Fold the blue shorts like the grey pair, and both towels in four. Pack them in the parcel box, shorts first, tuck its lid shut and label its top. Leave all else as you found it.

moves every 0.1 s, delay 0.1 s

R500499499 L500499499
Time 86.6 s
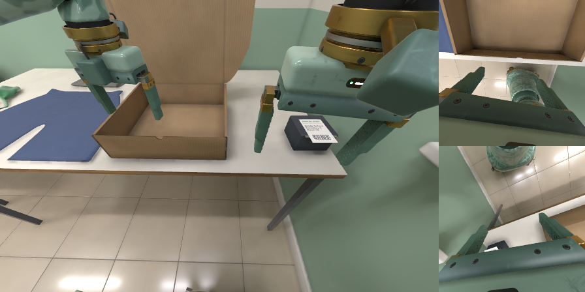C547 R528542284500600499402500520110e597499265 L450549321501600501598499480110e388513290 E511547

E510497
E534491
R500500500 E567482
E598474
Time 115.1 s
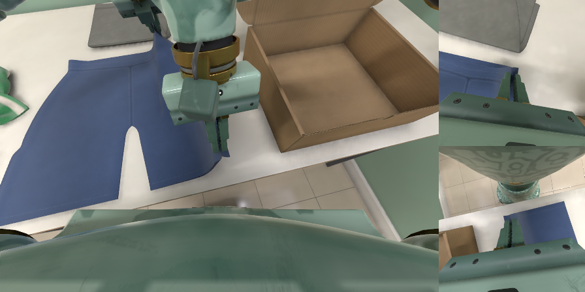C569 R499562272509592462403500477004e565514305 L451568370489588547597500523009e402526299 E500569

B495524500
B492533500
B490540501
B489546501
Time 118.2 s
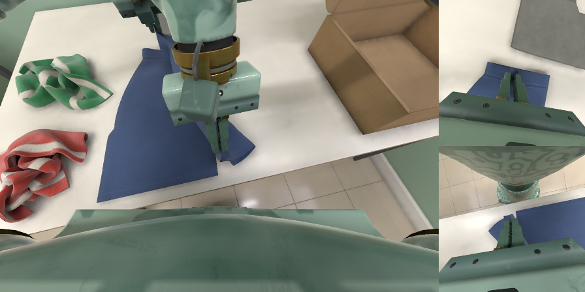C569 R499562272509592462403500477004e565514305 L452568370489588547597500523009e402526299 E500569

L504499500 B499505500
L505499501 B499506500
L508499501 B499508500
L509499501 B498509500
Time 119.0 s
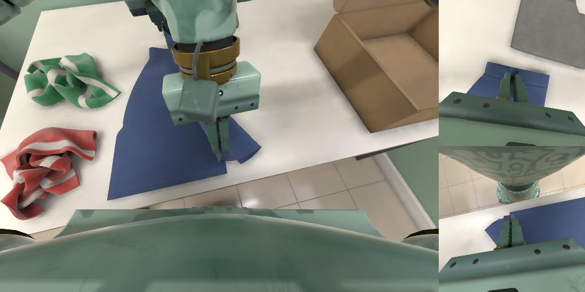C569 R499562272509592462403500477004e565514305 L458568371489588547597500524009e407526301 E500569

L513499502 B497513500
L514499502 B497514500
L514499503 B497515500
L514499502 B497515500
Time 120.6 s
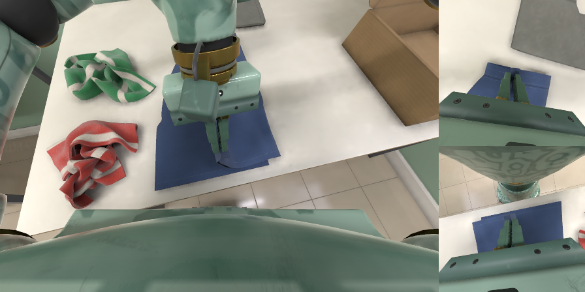C569 R499562272509592462403500477004e565514305 L484569377489588547597500524009e433525307 E500569

L514499502 B497514500
L513499502 B497513500
L513499502 B497513500
L512498502 B498512500
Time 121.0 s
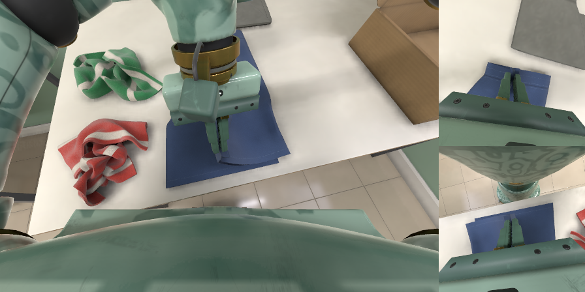C569 R499562272509592462403500477004e565514305 L491568378489588547597500524009e440526307 E500569

L510499502 B498511500
L510499502 B498510500
L509499501 B498509500
L508498501 B498508500
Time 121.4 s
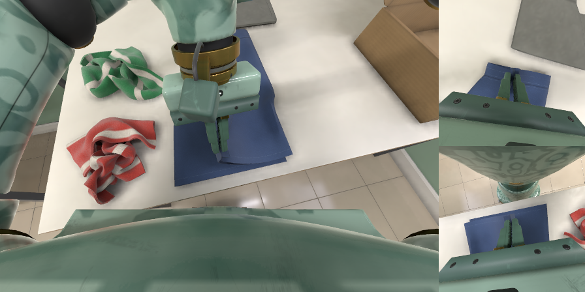C569 R499562272509592462403500477004e565514305 L495569379489588546597500524009e446526307 E500569

L507499501 B499507500
L505499501 B499506500
L504499500 B499504500
L503498499 B499503500
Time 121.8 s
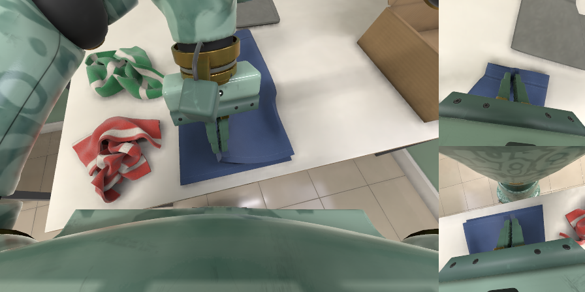C569 R499562272509592462403500477004e565514305 L498569380489588547597500524009e450526306 E500569

L503499500
hold
hold
hold
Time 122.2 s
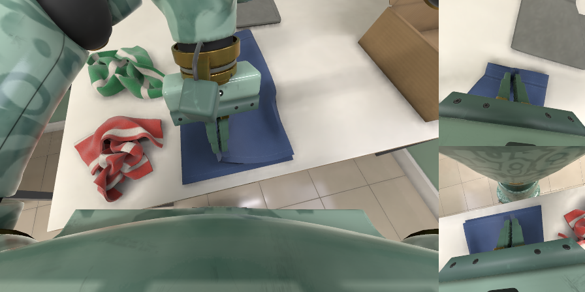C569 R499562272509592462403500477004e565514305 L499569380489588547597500524009e452526306 E500569

hold
R495505497501500498500 L497502499501500496500
R490511494501500496500 L494506499502500492500
R487513494501500495500 L492508499502500490500
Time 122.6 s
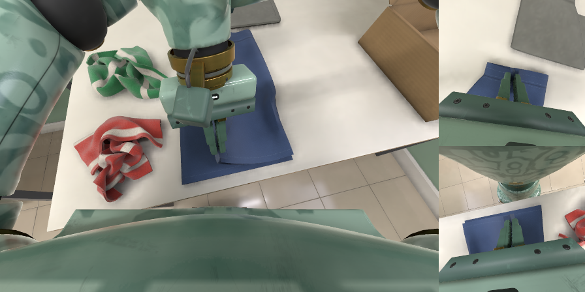C569 R498563271510592463403501477004e563514305 L499569380491588547597498523009e449526307 E500569

R489512494501500495500 L493507499502500490500
R491512494501500496500 L495507499502500490500
R492512495501500496500 L495507500502501490500
R493512496501501496500 L496508500502501491500
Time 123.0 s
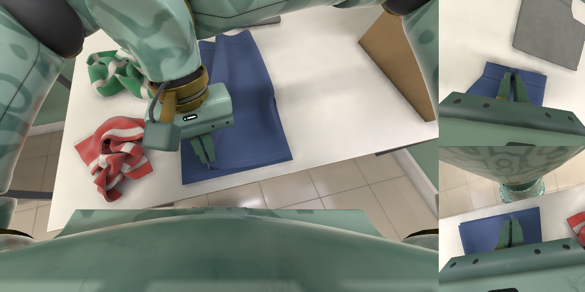C569 R493569269518592464403510477004e554515306 L496573380505586550595480523009e437530308 E500569

R494512497501501496500 L496507500502500491500
R494512497501500497500 L496508500502500494500
R494512497 L496508500501500498500
R495512497 L496508500
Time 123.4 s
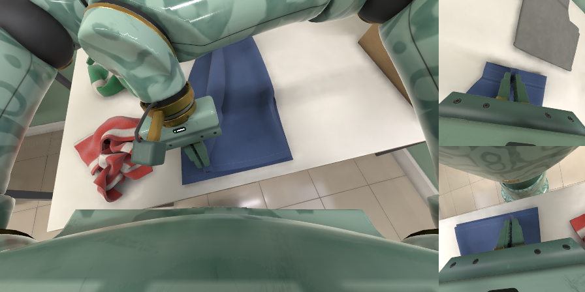C569 R490574268523591465404515477004e548517305 L494576380514584553593470522009e429535307 E500569

R496512498 L496508500
R496512498 L496508500
R496512498 L497509500
R498512498 L498509500
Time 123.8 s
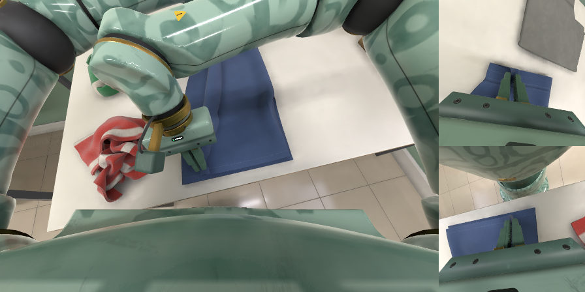C569 R488580267523591465404515477004e545521305 L492580381514584553593470522009e428537307 E500569

R499512499 L498508501
R499507499 L499505501
hold
hold
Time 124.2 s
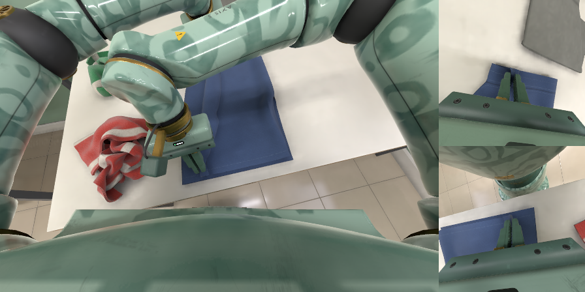C569 R487584267523591465404515478004e544523305 L491584381514584553593470522009e427539307 E500569

L500499499
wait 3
R500499498 L499499500
hold
hold
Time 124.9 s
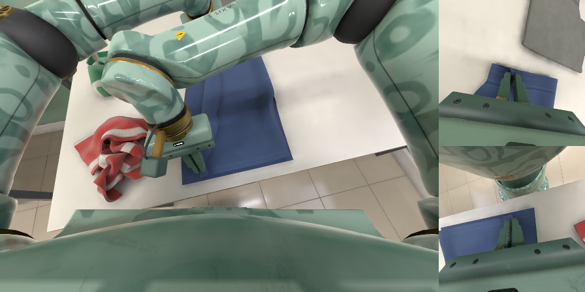C569 R488584267522591465404515478004e544523305 L491584381514584553593470522009e427539307 E500569

hold
R500499499500500500512 L500499499500500500507
R500499499500500500528 L500499499500500500523
hold
R499499500500500500516 L499498500500500500516
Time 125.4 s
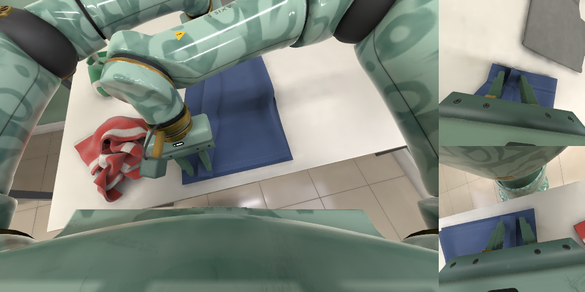C569 R488584267523591465404515478032e544523305 L491583381514584553593470522032e427539307 E500569

hold
R499499499500500500516 L499498499500500500516
L500498499
L500498499
